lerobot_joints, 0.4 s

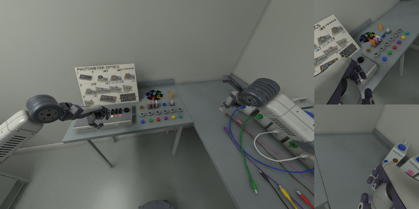R joints 40 63 -26 123 44 -95 84, 529 -342 197, 19 22 -96, 74 -67 0, 13, tips 17 27 106, 17 67 108, 7 44 74, -10 40 66, -21 39 60. L joints 17 67 -9 130 74 -71 33, 445 252 167, -8 -28 -96, -96 27 0, 13, tips 17 -27 106, 17 -67 108, 7 -44 74, -10 -40 66, -21 -39 59. Torso joints 714. Base. Head 0 43. Camera 133 1 581, 73 0 -68, 0 -100 0
{"right_j1.pos": 39.6, "right_j2.pos": 62.7, "right_j3.pos": -26.4, "right_j4.pos": 123.2, "right_j5.pos": 44.0, "right_j6.pos": -95.4, "right_j7.pos": 84.3, "right_grip.pos": 14, "right_thumb_x.pos": 17.3, "right_thumb_y.pos": 27.1, "right_thumb_z.pos": 106.4, "right_index_x.pos": 17.3, "right_index_y.pos": 66.7, "right_index_z.pos": 107.5, "right_middle_x.pos": 6.5, "right_middle_y.pos": 43.6, "right_middle_z.pos": 73.7, "right_ring_x.pos": -9.8, "right_ring_y.pos": 40.3, "right_ring_z.pos": 66.0, "right_little_x.pos": -21.0, "right_little_y.pos": 39.0, "right_little_z.pos": 59.8, "left_j1.pos": 16.6, "left_j2.pos": 67.1, "left_j3.pos": -8.7, "left_j4.pos": 129.6, "left_j5.pos": 74.0, "left_j6.pos": -70.5, "left_j7.pos": 32.5, "left_grip.pos": 13, "left_thumb_x.pos": 17.0, "left_thumb_y.pos": -27.5, "left_thumb_z.pos": 106.1, "left_index_x.pos": 17.3, "left_index_y.pos": -66.7, "left_index_z.pos": 107.8, "left_middle_x.pos": 6.6, "left_middle_y.pos": -43.7, "left_middle_z.pos": 73.9, "left_ring_x.pos": -10.2, "left_ring_y.pos": -40.2, "left_ring_z.pos": 66.0, "left_little_x.pos": -21.5, "left_little_y.pos": -39.0, "left_little_z.pos": 59.5, "t1.pos": 713.8, "forward.pos": 0.0, "left.pos": 0.0, "turn_left.pos": 0.0, "pan.pos": 0.0, "tilt.pos": 43.0}

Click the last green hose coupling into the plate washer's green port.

{"right_j1.pos": 39.7, "right_j2.pos": 62.6, "right_j3.pos": -26.4, "right_j4.pos": 123.3, "right_j5.pos": 44.0, "right_j6.pos": -95.6, "right_j7.pos": 84.3, "right_grip.pos": 14, "right_thumb_x.pos": 17.3, "right_thumb_y.pos": 27.0, "right_thumb_z.pos": 106.4, "right_index_x.pos": 17.1, "right_index_y.pos": 66.6, "right_index_z.pos": 107.5, "right_middle_x.pos": 6.5, "right_middle_y.pos": 43.6, "right_middle_z.pos": 73.8, "right_ring_x.pos": -9.9, "right_ring_y.pos": 40.2, "right_ring_z.pos": 66.1, "right_little_x.pos": -21.6, "right_little_y.pos": 39.0, "right_little_z.pos": 60.0, "left_j1.pos": 16.3, "left_j2.pos": 67.2, "left_j3.pos": -8.5, "left_j4.pos": 129.6, "left_j5.pos": 74.1, "left_j6.pos": -70.3, "left_j7.pos": 32.5, "left_grip.pos": 13, "left_thumb_x.pos": 17.0, "left_thumb_y.pos": -27.3, "left_thumb_z.pos": 106.7, "left_index_x.pos": 17.1, "left_index_y.pos": -66.9, "left_index_z.pos": 107.5, "left_middle_x.pos": 6.6, "left_middle_y.pos": -43.8, "left_middle_z.pos": 73.8, "left_ring_x.pos": -10.3, "left_ring_y.pos": -40.1, "left_ring_z.pos": 65.8, "left_little_x.pos": -20.7, "left_little_y.pos": -39.2, "left_little_z.pos": 58.8, "t1.pos": 713.8, "forward.pos": -3.3, "left.pos": -0.6, "turn_left.pos": -11.1, "pan.pos": 0.0, "tilt.pos": 43.0}
